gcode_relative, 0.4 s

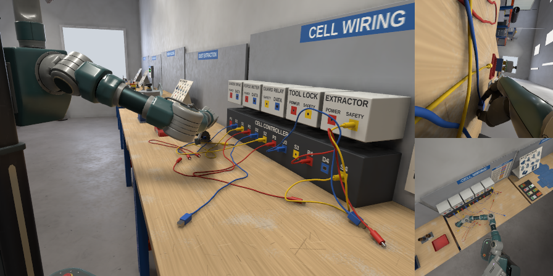R 639 -295 11, 79 -8 -61, 11 99 1, 10, tips 14 29 125, 15 65 126, 6 43 74, -10 40 66, -22 39 59. Base. Camera -483 -871 339, 86 43 -25, 45 -89 1

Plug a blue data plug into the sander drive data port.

G91 G1 X0.0 Y0.0 Z0.0 A0.0 B0.0 C0.0 S0.0
M100 (thumb) 0.0 5.0 0.2
M100 (index) 0.8 -5.8 -0.3
